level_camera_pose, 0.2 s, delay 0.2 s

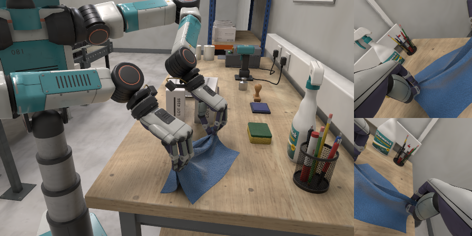R 7 345 502, 13 99 -6, 88 -14 -45, 0, tips 22 42 121, 21 57 122, 4 55 123, -12 56 119, -28 57 107. L 105 358 681, 4 100 -3, -89 5 45, 0, tips 21 -43 121, 21 -58 122, 4 -55 123, -13 -56 119, -28 -57 107. Camera 1319, 0 42 91, 100 0 0
R502586375513599494588486455000t500500500i500500500m500500500r500500500l500500500 L526589420504600497411505545000t500500500i500500500m500500500r500500500l500500500

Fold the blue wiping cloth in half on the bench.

R502585375t500503499i500499500 L526586421506600497411507545000t501498499i500502500r500499500
